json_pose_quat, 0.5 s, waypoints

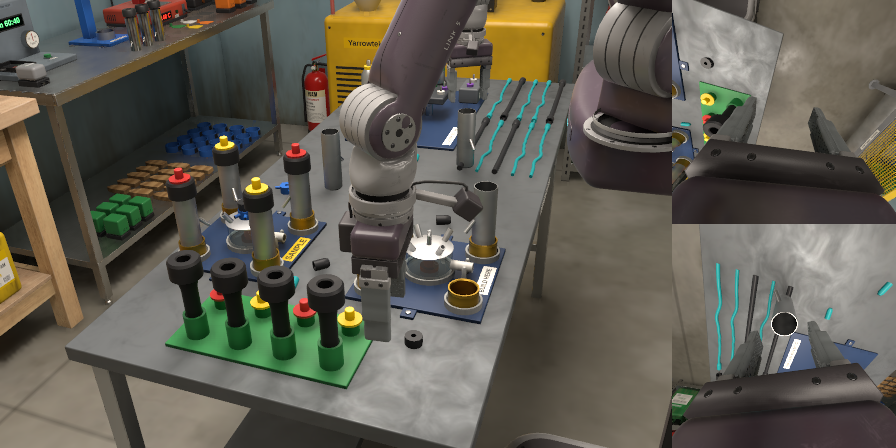R 408 -447 179, 0 0 -100, 89 45 0, 64. L 305 471 231, 0 0 -100, -11 99 0, 74. Base. Camera 102 1049 681, 36 -80 -48, -92 -38 -6
{"right": {"position": [0.408, -0.447, 0.179], "rotation": [0.001, -0.526, -0.850, 0.000], "gripper": 0.064}, "left": {"position": [0.305, 0.471, 0.231], "rotation": [0.000, 0.057, -0.998, 0.000], "gripper": 0.074}, "base": [0.000, 0.000, 0.000]}

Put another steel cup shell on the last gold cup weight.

{"right": {"position": [0.408, -0.445, 0.125], "rotation": [-0.001, -0.526, -0.850, 0.000]}, "left": {"rotation": [0.000, 0.057, -0.998, 0.001]}}
